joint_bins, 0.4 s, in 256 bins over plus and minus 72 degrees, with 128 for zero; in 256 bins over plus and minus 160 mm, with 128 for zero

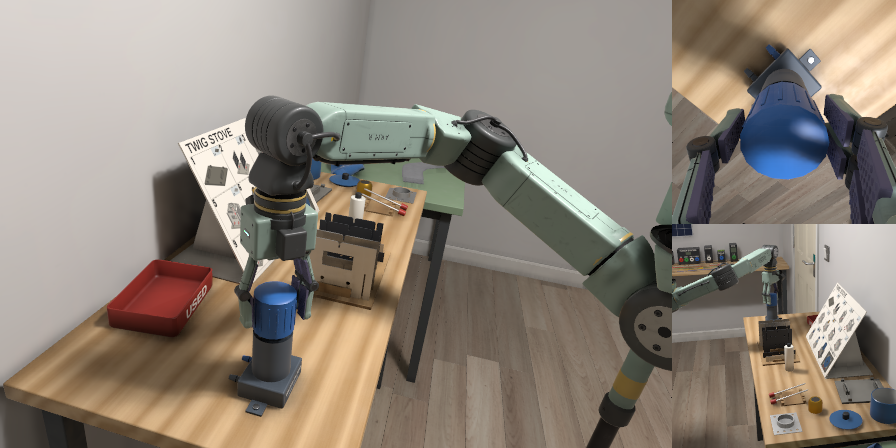R joints 54 113 -85 87 -67 96 99, 758 -62 136, 0 0 -100, -89 -45 0, 67. Torso joints 590. Camera 752 477 514, -11 -90 -41, -99 8 10

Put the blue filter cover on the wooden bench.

128 130 125 129 131 125 208 98 129
